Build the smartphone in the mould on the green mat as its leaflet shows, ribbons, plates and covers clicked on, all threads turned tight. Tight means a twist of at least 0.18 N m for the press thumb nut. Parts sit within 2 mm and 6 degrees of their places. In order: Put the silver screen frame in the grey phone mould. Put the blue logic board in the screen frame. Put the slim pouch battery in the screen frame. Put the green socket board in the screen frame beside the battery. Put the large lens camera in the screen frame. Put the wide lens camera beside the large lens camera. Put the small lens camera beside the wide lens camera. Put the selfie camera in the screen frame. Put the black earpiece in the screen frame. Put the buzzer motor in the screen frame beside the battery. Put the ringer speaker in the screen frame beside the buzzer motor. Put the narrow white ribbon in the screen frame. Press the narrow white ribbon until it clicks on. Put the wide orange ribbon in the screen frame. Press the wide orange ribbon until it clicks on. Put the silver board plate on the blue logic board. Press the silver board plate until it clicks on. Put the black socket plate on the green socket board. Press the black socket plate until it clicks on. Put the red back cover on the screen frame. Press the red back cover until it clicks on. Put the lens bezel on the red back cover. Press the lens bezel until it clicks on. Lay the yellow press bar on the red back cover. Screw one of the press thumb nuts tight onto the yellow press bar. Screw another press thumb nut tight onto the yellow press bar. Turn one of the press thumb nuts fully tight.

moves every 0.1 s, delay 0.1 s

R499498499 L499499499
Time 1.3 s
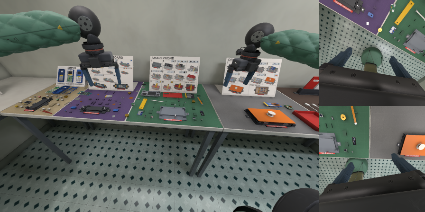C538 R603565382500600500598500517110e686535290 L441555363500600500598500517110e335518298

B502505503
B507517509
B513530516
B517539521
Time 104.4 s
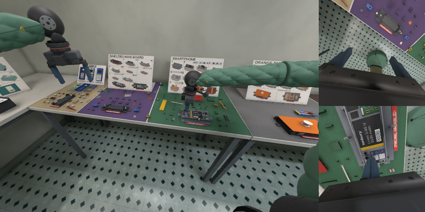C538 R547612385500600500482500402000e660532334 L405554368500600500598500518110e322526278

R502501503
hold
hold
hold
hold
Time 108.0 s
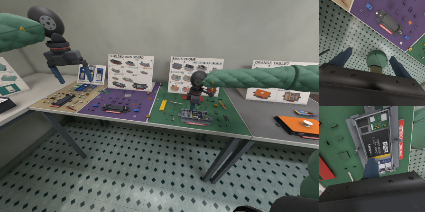C538 R555613386500600500482500402000e665535328 L405554368500600500598500518110e322526278

R506488503500498500500e499495500
R512485507500497500500e502498497
R522486512500496500500e507501492
R532487517500493500500e510502488
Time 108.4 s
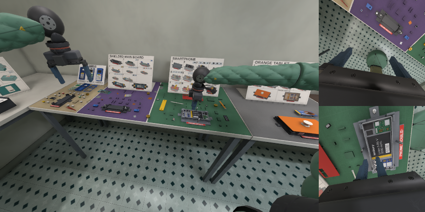C538 R558608389500600500485500401023e666533327 L405554368500600500598500518110e322526278

R541491522500491500500e511504486
R546496526501490500500
R548500527501490500500
R546503526500490499500
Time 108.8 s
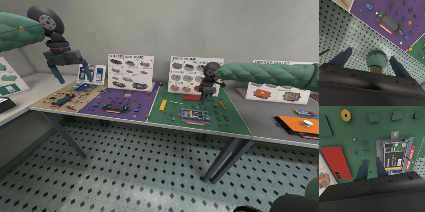C538 R579606401499600500501500400023e674537317 L405554368500600500598500518110e322526278

R538508522500492499500e503505497
R529513517500494500500e500503501
R518516510501496500500
R510516505501497499500
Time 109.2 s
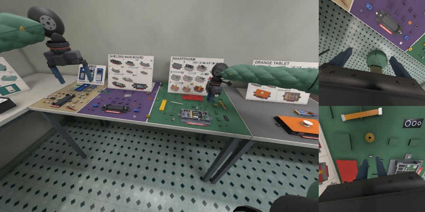C538 R592612408499600500510500401023e676540314 L405555368500600500598500518110e321526278

R504512502
R500508500
R499503498
hold
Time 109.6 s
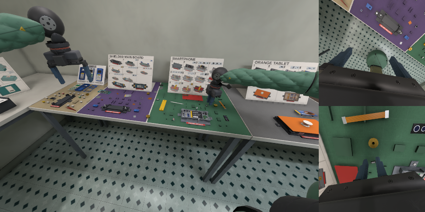C538 R593617409500600500512500401023e676541314 L405555368500600500598500518110e321526277

hold
R499498499
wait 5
R499498499
hold
hold
R499498499
hold
hold
R497500498
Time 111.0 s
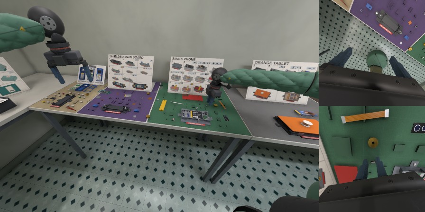C538 R593617409500600500512500401023e676541315 L405555368500600500598500518110e321526278

R494502498
R493504498
R494505498
R496505499
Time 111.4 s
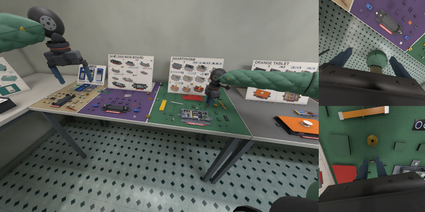C538 R591619409500600500512500401023e675541316 L405555368500600500598500518110e321526278

R498503499
R499501499
R500500499
hold
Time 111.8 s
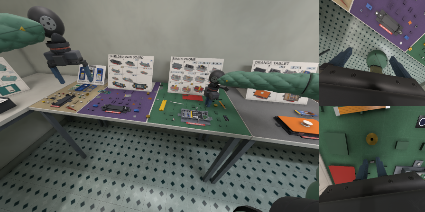C538 R590621409500600500512500401023e675542316 L405555368500600500598500518110e321526278

R499499499500500500497
hold
hold
R500498499500500500497
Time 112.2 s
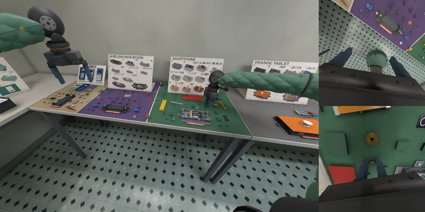C538 R590621409500600500512500401020e675542316 L405555368500600500598500518110e321526278

hold
R500498499500500500497
hold
R499498499500500500497
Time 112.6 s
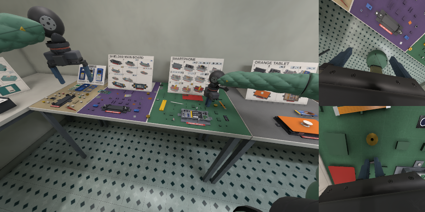C538 R591621409500600500512500401014e675542316 L405555368500600500598500518110e321526278

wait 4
R500494499
R499490499
R498483498
R496477497500501500500
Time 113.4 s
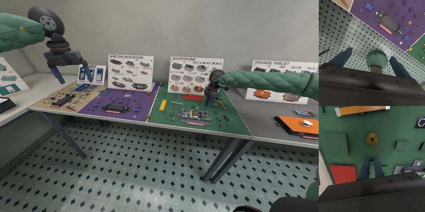C538 R590619409500600500512500401014e675541316 L405555368500600500598500518110e321526278

R489473493500502500500e495491506
R481475488500503500500e493488508
R470480482500505500500
R461487477500507500500
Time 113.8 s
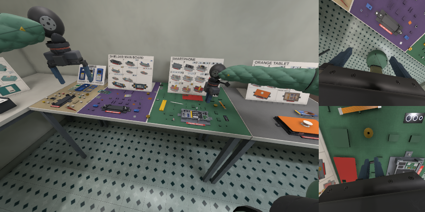C538 R585608406500600500508500400014e674537317 L405555368500600500598500518110e321526278

R453493473500508500500
R448497470500509500500e480489525
R447499470500509500500e476486528
R448499470500509500500
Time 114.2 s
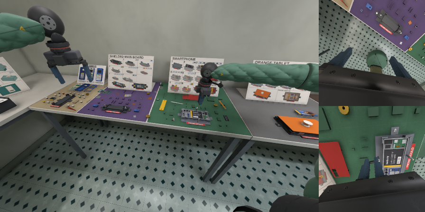C538 R564606394500600501495501400014e667533325 L405554368500600500598500518110e321526278

R453504472500508500500
R462508477499506501500
R472511484499505501500
R482512489e486501516
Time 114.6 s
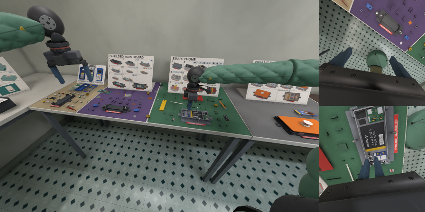C538 R548608384500600500486500401014e661531332 L405554368500600500598500518110e322526278

R492510494500501500500e491499510
R497507497
R500503499
hold
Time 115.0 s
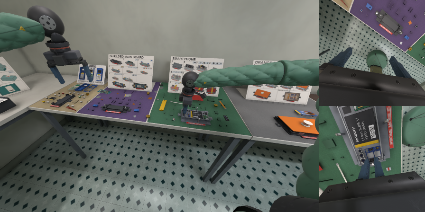C538 R542613382500600500483500402014e657531336 L405554368500600500598500518110e322526277

hold
R500499499
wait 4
R501499499
hold
R501499499
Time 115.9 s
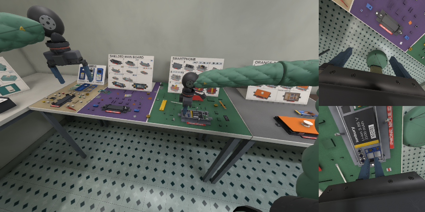C538 R543614382500600500483500401014e657531336 L405554368500600500598500518110e322526278

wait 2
R500501499
R500502499500501500500
R500501499
R500500499
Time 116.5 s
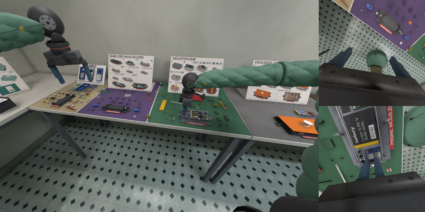C538 R543614382500600500482500402014e657532336 L405554368500600500598500518110e322526278

hold
hold
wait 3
R500499498
R501499498
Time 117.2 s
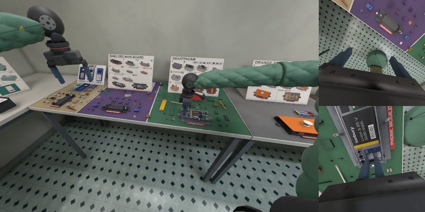C538 R543615381500600500482500402014e657532336 L405554368500600500598500518110e322526277

hold
hold
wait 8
R499498499500499500500
hold
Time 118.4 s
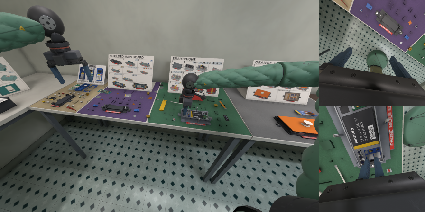C538 R543615381500600500482500402014e657532336 L405554368500600500598500518110e322526277

R500499499
hold
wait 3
R501499500501501500500
hold
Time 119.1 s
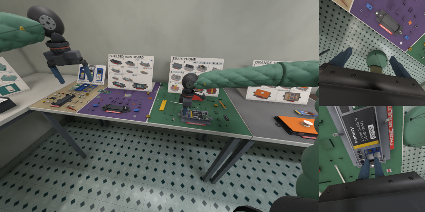C538 R543615381500600500482500402014e658532336 L405554368500600500598500518110e322526277

hold
R500498499
hold
R500498499500500500513
hold
R500499499
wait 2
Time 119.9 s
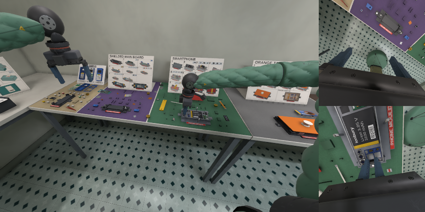C538 R543615382500600500482500402014e658532336 L405554368500600500598500518110e322526278

hold
hold
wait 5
R499496498500499500500
R497493497500498500500
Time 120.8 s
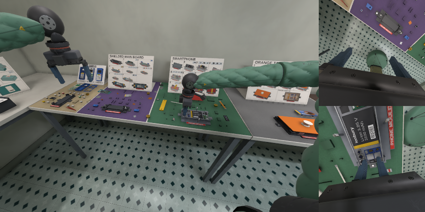C538 R543615381500600500482500402027e657532336 L405554368500600500598500518110e322526278

R491491493500495500500
R484491488500491500497
R478495485500487500500
R476500484500486500500e482495517
